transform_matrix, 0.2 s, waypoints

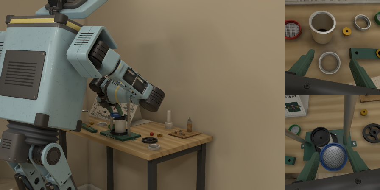R 384 -96 149, 61 -6 -79, -9 -100 0, 58. L 505 320 66, 50 -36 -79, -58 -82 0, 78. Base. Camera -1219 -1277 570, 83 53 -16, 54 -84 0
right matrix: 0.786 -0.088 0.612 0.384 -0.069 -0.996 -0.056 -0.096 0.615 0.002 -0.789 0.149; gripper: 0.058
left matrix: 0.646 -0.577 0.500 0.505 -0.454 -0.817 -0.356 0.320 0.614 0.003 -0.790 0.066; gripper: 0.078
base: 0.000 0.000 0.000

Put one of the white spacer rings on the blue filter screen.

right matrix: 0.790 -0.062 0.610 0.406 -0.053 -0.998 -0.034 -0.074 0.610 -0.005 -0.792 0.149; gripper: 0.049
left matrix: 0.646 -0.577 0.500 0.506 -0.454 -0.817 -0.356 0.320 0.614 0.003 -0.790 0.066
